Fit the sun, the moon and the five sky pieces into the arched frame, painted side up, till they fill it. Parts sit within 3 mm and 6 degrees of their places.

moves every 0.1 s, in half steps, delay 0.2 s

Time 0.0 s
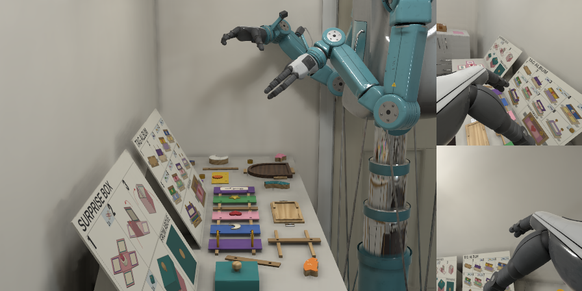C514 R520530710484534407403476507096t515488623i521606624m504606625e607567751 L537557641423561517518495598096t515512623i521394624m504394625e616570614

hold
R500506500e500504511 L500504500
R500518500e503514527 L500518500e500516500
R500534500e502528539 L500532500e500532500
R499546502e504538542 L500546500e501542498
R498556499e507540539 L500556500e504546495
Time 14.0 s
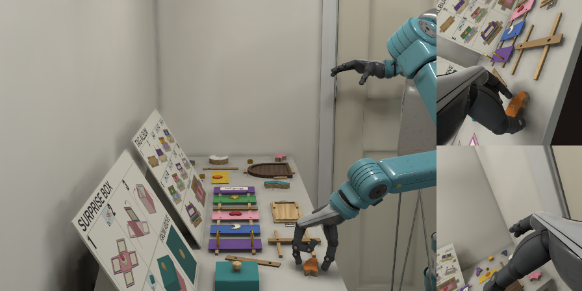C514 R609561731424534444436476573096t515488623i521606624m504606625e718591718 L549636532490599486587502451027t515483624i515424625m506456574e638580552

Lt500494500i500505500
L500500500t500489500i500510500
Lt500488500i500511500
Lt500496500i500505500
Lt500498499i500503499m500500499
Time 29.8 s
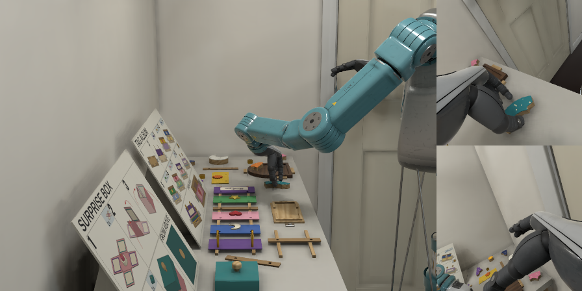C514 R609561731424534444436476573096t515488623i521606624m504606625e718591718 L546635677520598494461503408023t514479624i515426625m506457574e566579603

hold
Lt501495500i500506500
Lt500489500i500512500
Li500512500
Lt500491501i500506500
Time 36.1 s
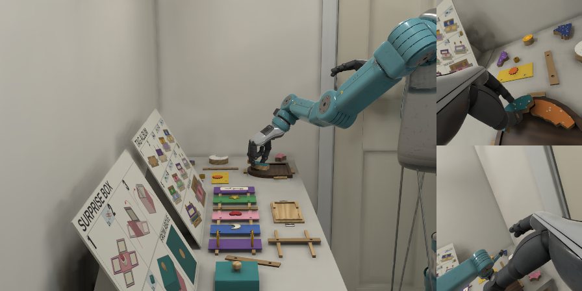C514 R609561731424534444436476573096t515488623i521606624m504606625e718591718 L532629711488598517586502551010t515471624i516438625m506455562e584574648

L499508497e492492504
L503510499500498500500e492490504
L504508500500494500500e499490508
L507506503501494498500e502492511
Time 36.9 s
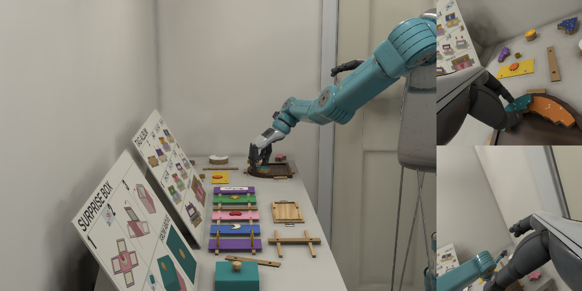C514 R609561731424534444436476573096t515488623i521606624m504606625e718591718 L533633711488598515583502555010t515471624i516438625m506455562e584571650

Le495506492
L498502499
hold
hold
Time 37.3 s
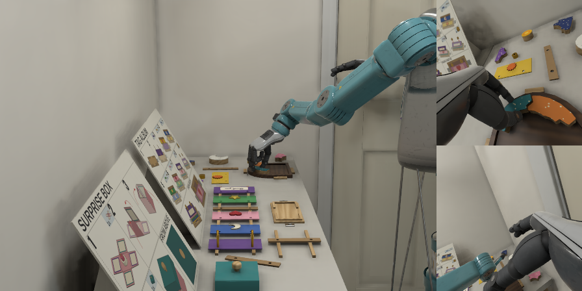C514 R609561731424534444436476573096t515488623i521606624m504606625e718591718 L532633711488598516586502552010t515471624i516438625m506455562e583571649

Lt501487496i502511497
Lt501494499i501505499
Lt500501500i499500500
Li500499500
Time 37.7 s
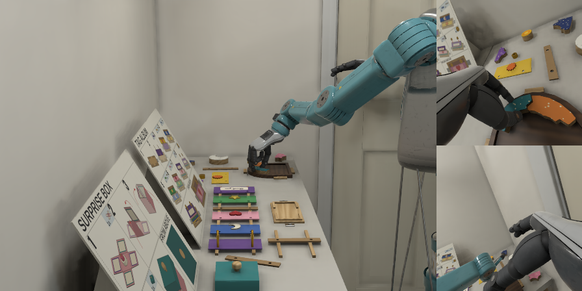C514 R609561731424534444436476573096t515488623i521606624m504606625e718591718 L532634711488598516586502552010t515471624i516438625m506455562e583571649

Lt500502500i500499500
Lt500502500i500498500
Lt500503500i500497500
Lt500503500i500497500
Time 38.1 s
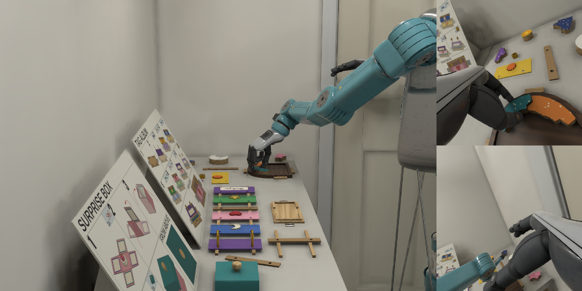C514 R609561731424534444436476573096t515488623i521606624m504606625e718591718 L532634711488598516586502552013t515474624i515435626m506455562e583571649

Lt500502500i500496500m500501505
Lm500501506
Lm500499507
R500506489 L500488500i500499500m500500503
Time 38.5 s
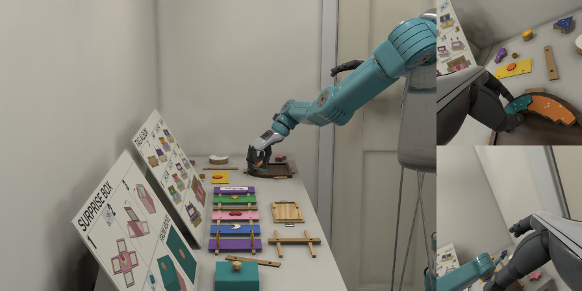C514 R609561731424534444436476573096t515488623i521606624m504606625e718591718 L532634711488598516586502552017t515476624i515432626m506456565e583571649

R498514471 L500470500m500500502
R496526447 L499448491500504500500m500500502
R495536428 L496432475500508500500m500500502
R493544414 L494430453500512500500m500500502
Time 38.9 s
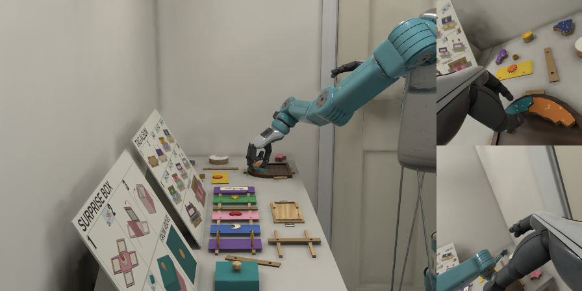C514 R609564726424535444436477573096t515488623i521606624m504606625e718593714 L532627711488598516586502551018t515476624i515430626m506456570e581573646

R494546408 L492436429500518500500m500500502
R493548404 L492448414498524499500m500500502
R496546402 L491458405498528499500m500500502e459518382
R497544409 L492468401498528499500e462508377
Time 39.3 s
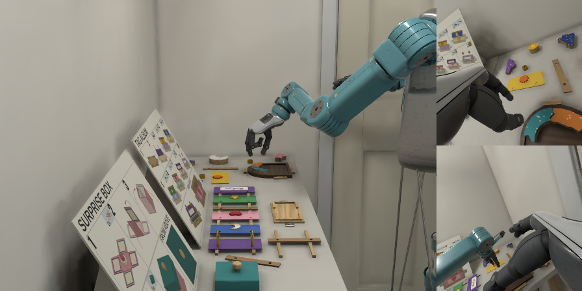C514 R607573707424534445436476573096t515488623i521606624m504606625e720598696 L530614698490598518592502539018t515476624i515430626m506456573e573579628

R497538422e522500442 L495474400500528500500e469502376
R500530438e519498466 L498480408499526497500e479496385
R500522455 L500484421499522497500e485488398
R499512474 L500488438498516499500
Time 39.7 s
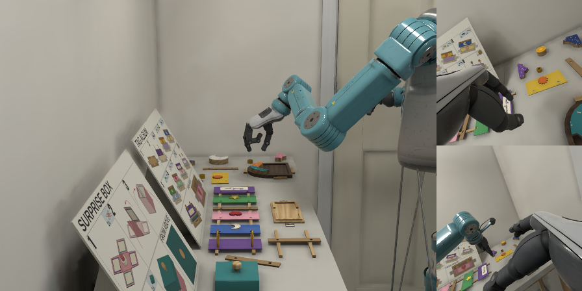C514 R607581691424534445436476573096t515488623i521606624m504606625e724599683 L529608679493598519597503522018t515476624i515430626m506456574e566580602

R500506489 L500492453500512500500
L500496472500508500500
hold
hold
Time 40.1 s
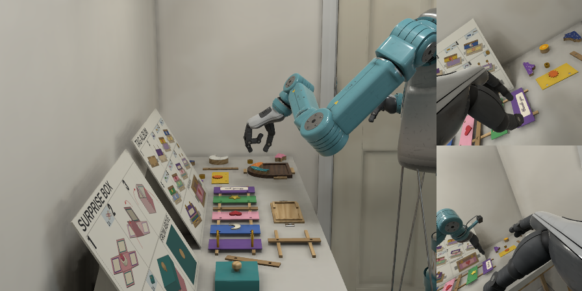C514 R607583686424534444436476573096t515488623i521606624m504606625e725598680 L529606667496598520599502511018t515476624i515430626m506456574e565577589

L500500500
B504500496
B515500485
B530501471
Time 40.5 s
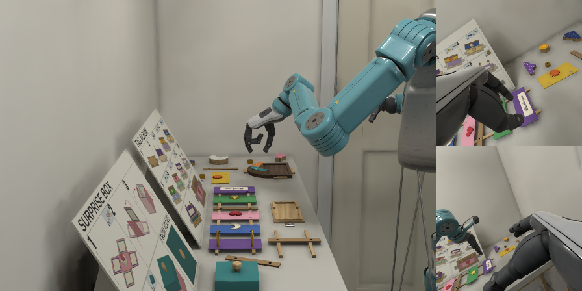C514 R607583686424534444436476573096t515488623i521606624m504606625e725598680 L529606667496598520599502510018t515476624i515430626m506456574e564577589

B543501459
B552500451
B557499446
B558499444
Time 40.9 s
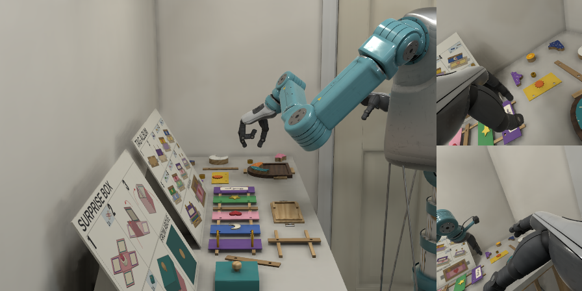C514 R602583703419535452443476579096t515488623i521606624m504606625e718598686 L523606691498598520600502500018t515476624i515430626m506456574e548577615

B554500448
B546500455
B535500465
B521500478
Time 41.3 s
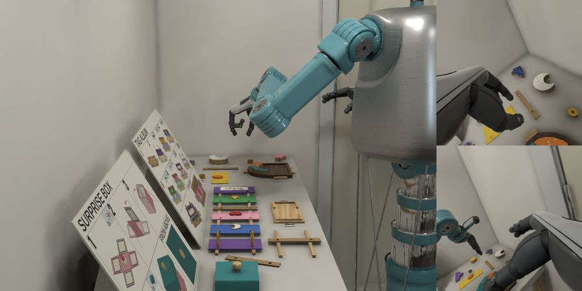C514 R598583733412535466457477587096t515488623i521606624m504606625e711598696 L518606734501598520599502484018t515476624i515430626m506456574e531577653

B508500492
hold
hold
hold
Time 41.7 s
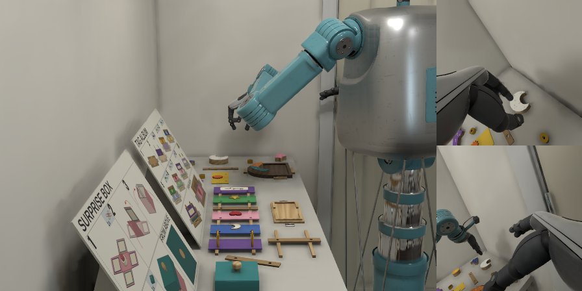C514 R599583743411534471462477589096t515488623i521606624m504606625e709598699 L519606748502598520598502478018t515476624i515430626m506456574e528577663

L499502502
hold
hold
hold
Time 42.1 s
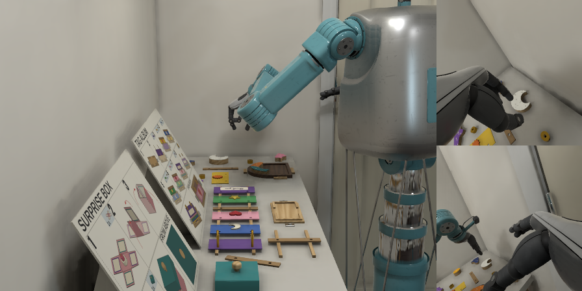C514 R599583742411535471462476589096t515488623i521606624m504606625e709598699 L519606747502598520598502478018t515476624i515430626m506456574e528577662

L498500499
L490502498503494499500t500506500i500494500
L482504497504486500500t500512500i500488500
L470508495509478499500t500516500i499484500
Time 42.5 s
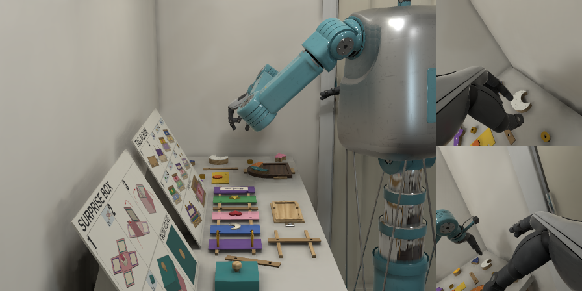C514 R599583742411534471462476589096t515488623i521606624m504606625e709598699 L518606747502598520598502480020t515477624i515429626m506456574e528577662

L462510494511472500500t501513500i500488500
L455512494513466500500t500508500
L453514493513464500500t500503500
L453514493513464500500
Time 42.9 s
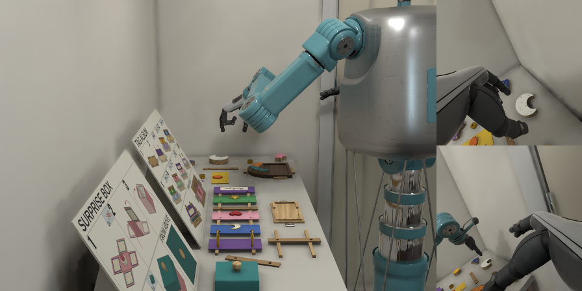C514 R599583742411534471462476589096t515488623i521606624m504606625e709598699 L510608747498596528600502500044t515493624i515413626m506456574e530579662

L453514493512466502500
L454514491511466504500
L454514491513464505500e507506511
L453516493513464505500
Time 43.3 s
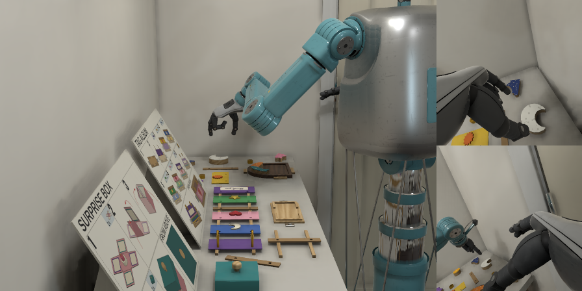C514 R599583742411535471462476589096t515488623i521606624m504606625e709598699 L500611745489593534597502525045t515494624i515412626m506456574e532581663

L453516493512464507500
L455516494511464506500
L455516494510464508500
L455518494510466508500
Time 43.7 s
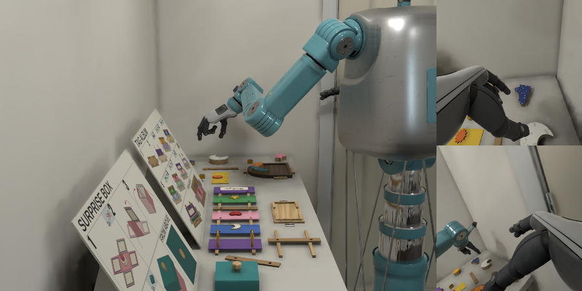C514 R599583742411535471462476589096t515488623i521606624m504606625e709598699 L490614744476589538586502550045t515494624i515412626m506456574e534582667

L455518494509466510500
L455520494509464510500
L456522497509464510500
L463522497507470509500
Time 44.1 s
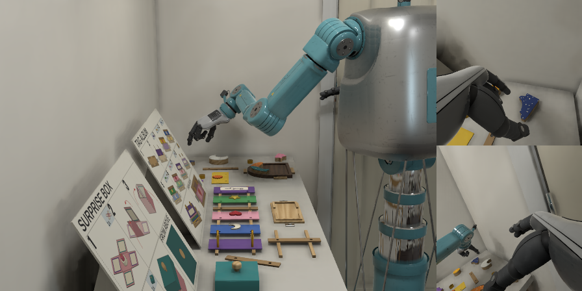C514 R599583742411535471462476589096t515488623i521606624m504606625e709598699 L478619743459584535568502573045t515494624i515412626m506456574e537583674

L467522496505474508500
L475524497504480506500
L484520498502486505500
L492512499
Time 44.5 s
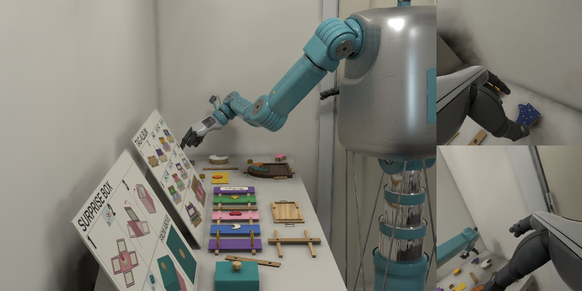C514 R599583742411535471462476589096t515488623i521606624m504606625e709598699 L472623742450581531555502583045t515494624i515412626m506456574e539581682

hold
hold
hold
L497512501
L492524504
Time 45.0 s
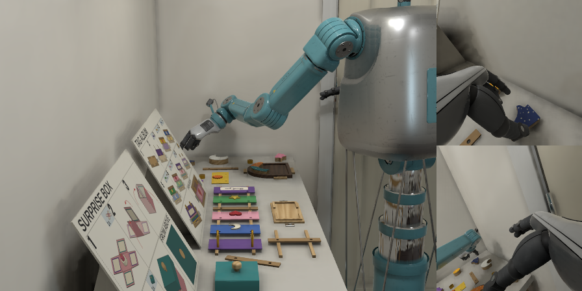C514 R599583742411534471462476589096t515488623i521606624m504606625e709598699 L471624742448580529553503585045t515494624i515412626m506456574e539581684

L485532507
L478532509502500501500
L480532508
L487528506
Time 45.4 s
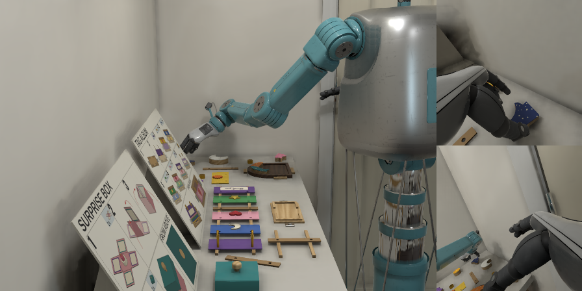C514 R599583742411535471462476589096t515488623i521606624m504606625e709598699 L468630743448580529553503585045t515494624i515412626m506456574e540579688

L495522502
L497516501
L498508499
hold
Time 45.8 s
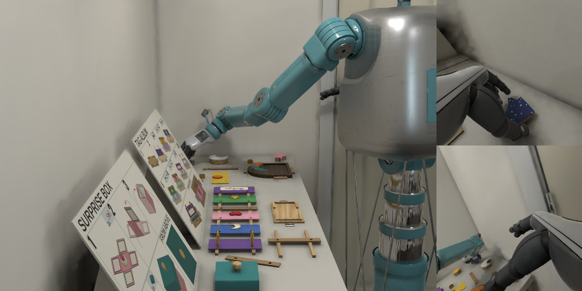C514 R599583742411534471462476589096t515488623i521606624m504606625e709598699 L466635744448580530553503585045t515494624i515412626m506456574e541577693

hold
L500502500t500497500i500501500
Lt500491500i500507500
Lt500488500i500511500
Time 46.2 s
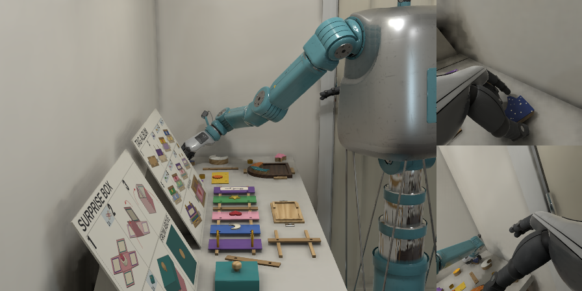C514 R599583742411534471462476589096t515488623i521606624m504606625e709598699 L466636744448580530553503585045t515494624i515412626m506456574e541577693

Lt500489500i500511500
Lt500499500i500501500
Lt500495499i500505499m500500499
Lt501490499i501510499m500500497
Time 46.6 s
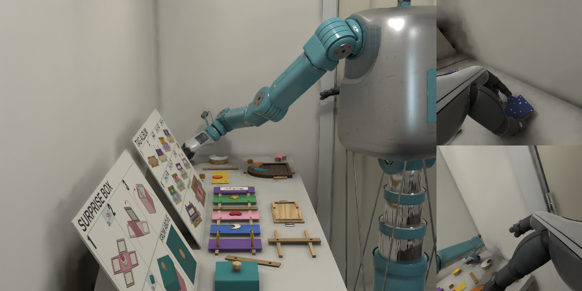C514 R599583742411534471462476589096t515488623i521606624m504606625e709598699 L466636744448580530553503585031t515485624i515421625m506456573e541577693

Lt501488498i501511498
Lt501486498i501514498m500500497
Lt501486498m500500497
Lm500500497
Lm500500497
hold
Lm500500497
hold
Lm500500497e509502505
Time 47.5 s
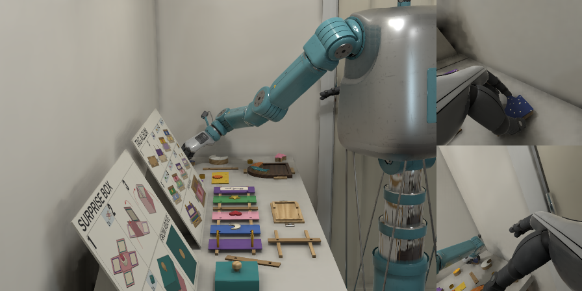C514 R599583742411534471462476589096t515488623i521606624m504606625e709598699 L466636744448580530553503585030t515484624i515422625m507456566e541577693

Le517506511
L502500501e521508512
Lm500499499e521508512
Le519506511
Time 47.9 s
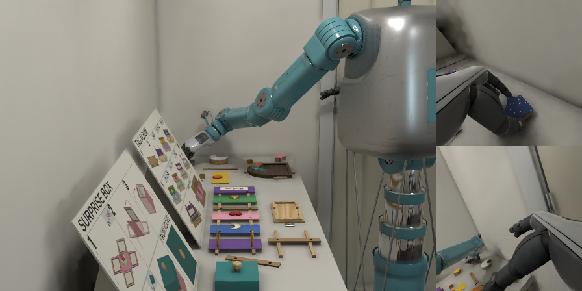C514 R599583742411534471462476589096t515488623i521606624m504606625e709598699 L466636744448580530553502585030t515484624i515422625m507456564e544578694

Le519506513
L500492500
L500472500
L503450497500504500500
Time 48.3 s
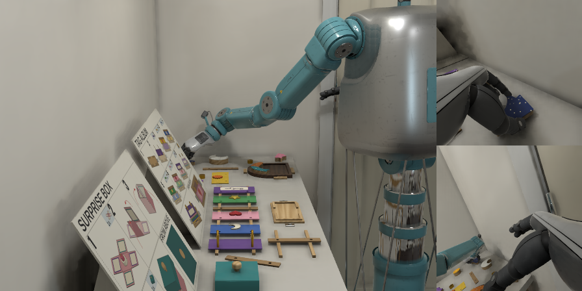C514 R599583742411535471462477589096t515488623i521606624m504606625e709598699 L466635744448580530553502585030t515484624i515422625m507455563e547579696

L516434491500516500500e529544457
L526432486500526500500e536552443
L535446481500532500500
L537462482500538500500
